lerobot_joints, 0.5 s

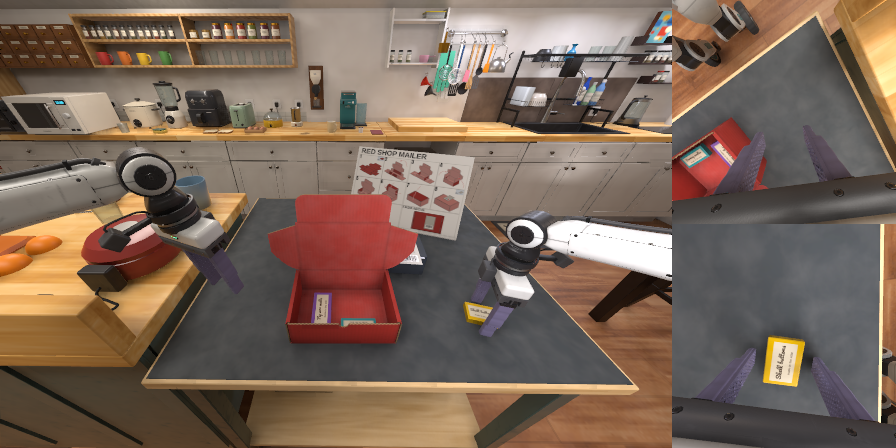R joints 95 56 -111 87 94 -73 -44, 495 -366 15, -1 0 -100, -96 28 1, 86. L joints 100 53 -96 100 99 -83 21, 488 239 141, 7 -14 -99, 43 90 -9, 59. Torso joints 393. Base. Head 0 34. Camera 158 0 518, 83 0 -57, 0 -100 0
{"right_j1.pos": 94.5, "right_j2.pos": 56.3, "right_j3.pos": -111.5, "right_j4.pos": 86.9, "right_j5.pos": 93.6, "right_j6.pos": -73.0, "right_j7.pos": -44.1, "right_grip.pos": 67, "left_j1.pos": 100.1, "left_j2.pos": 53.3, "left_j3.pos": -95.9, "left_j4.pos": 99.9, "left_j5.pos": 98.8, "left_j6.pos": -82.8, "left_j7.pos": 21.1, "left_grip.pos": 46, "t1.pos": 392.9, "forward.pos": 0.0, "left.pos": 0.0, "turn_left.pos": 0.0, "pan.pos": -0.1, "tilt.pos": 34.4}

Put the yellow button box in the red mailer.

{"right_j1.pos": 96.0, "right_j2.pos": 56.0, "right_j3.pos": -113.7, "right_j4.pos": 86.8, "right_j5.pos": 94.7, "right_j6.pos": -72.1, "right_j7.pos": -44.2, "right_grip.pos": 31, "left_j1.pos": 100.1, "left_j2.pos": 53.3, "left_j3.pos": -95.9, "left_j4.pos": 99.9, "left_j5.pos": 98.8, "left_j6.pos": -82.8, "left_j7.pos": 21.1, "left_grip.pos": 46, "t1.pos": 393.0, "forward.pos": 0.0, "left.pos": -0.1, "turn_left.pos": 0.0, "pan.pos": -0.1, "tilt.pos": 34.4}
